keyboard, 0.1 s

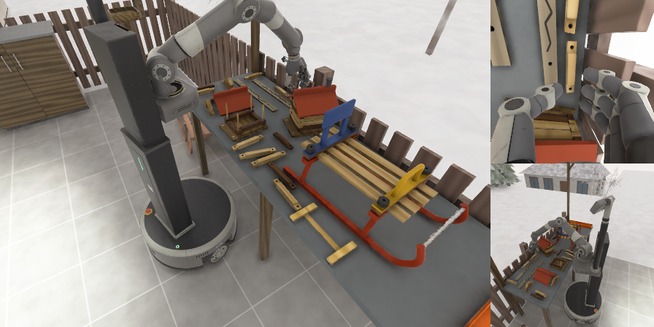R 284 735 1391, 22 97 14, 82 -26 51, 30, tips 0 -28 176, 30 26 178, 0 26 178, -30 26 178. Base. Camera 867, -1 69 72, 100 2 0

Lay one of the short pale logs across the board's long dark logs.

> d1 f5
